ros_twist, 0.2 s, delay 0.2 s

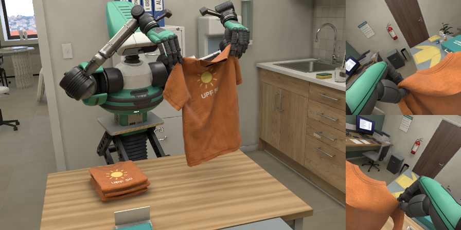R 508 -36 472, 25 24 -94, 97 -4 25, 0, tips 15 43 124, 23 52 126, 4 42 123, -13 47 122, -27 49 109. L 535 190 479, 22 -22 -95, -95 16 -26, 0, tips 14 -40 124, 21 -50 126, 3 -47 125, -12 -47 122, -28 -49 110. Base. Camera 1564 -676 641, -83 48 -28, 51 86 -4

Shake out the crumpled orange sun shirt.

right_twist: {linear: {x: -0.003, y: -0.002, z: 0.007}, angular: {x: -0.01, y: 0.00, z: -0.01}}
right_gripper: {position: 0.000}
right_thumb: {thumb_x: 0.000, thumb_y: 0.000, thumb_z: 0.000}
right_index: {index_x: 0.000, index_y: 0.000, index_z: 0.000}
right_middle: {middle_x: 0.000, middle_y: 0.000, middle_z: 0.000}
right_ring: {ring_x: 0.000, ring_y: 0.000, ring_z: 0.000}
right_little: {little_x: 0.000, little_y: 0.000, little_z: 0.000}
left_twist: {linear: {x: 0.000, y: 0.000, z: 0.000}, angular: {x: 0.00, y: 0.00, z: 0.00}}
left_gripper: {position: 0.000}
left_thumb: {thumb_x: 0.000, thumb_y: 0.000, thumb_z: 0.000}
left_index: {index_x: 0.000, index_y: 0.000, index_z: 0.000}
left_middle: {middle_x: 0.000, middle_y: 0.000, middle_z: 0.000}
left_ring: {ring_x: 0.000, ring_y: 0.000, ring_z: 0.000}
left_little: {little_x: 0.000, little_y: 0.000, little_z: 0.000}
cmd_vel: {linear: {x: 0.000, y: 0.000}, angular: {z: 0.00}}
